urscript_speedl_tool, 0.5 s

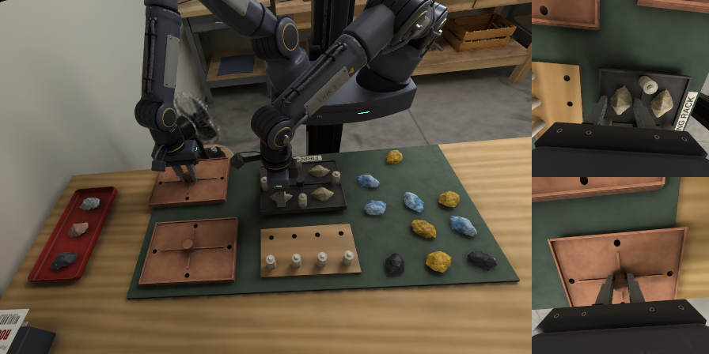R -289 572 495, 0 100 0, -100 0 -2, 23. L -24 564 408, 0 100 0, -1 0 100, 47. Base. Camera 615, -9 77 64, 99 11 0

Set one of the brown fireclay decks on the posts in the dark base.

speedl(in_tool([0.020, -0.129, -0.115, 0.00, 0.00, 0.00]), a=5) # right
rq_move(254) # right
speedl(in_tool([-0.133, -0.074, -0.099, 0.00, 0.00, -0.16]), a=5) # left
rq_move(130) # left
set_base([0.000, 0.000, 0.000])
